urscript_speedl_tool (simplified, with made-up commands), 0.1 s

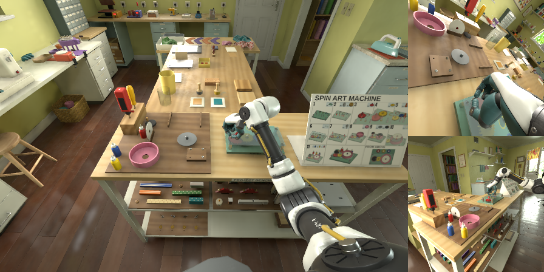R 119 527 556, -1 100 1, -69 -2 73, 0, tips 18 35 106, 19 54 108, 6 43 71, -9 41 64, -21 39 58. Base. Head -23 42. Camera 617, 0 69 73, 100 0 0

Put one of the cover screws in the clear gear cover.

speedl(in_tool([0.002, -0.004, 0.018, 0.00, 0.00, 0.00]), a=5)
rq_move(255)
set_thumb([0.000, 0.000, 0.000])
set_index([0.000, 0.000, 0.000])
set_middle([0.000, 0.000, 0.000])
set_ring([0.000, 0.000, 0.000])
set_little([0.000, 0.000, 0.000])
set_base([0.000, 0.000, 0.00])
set_head([0.00, 0.00])
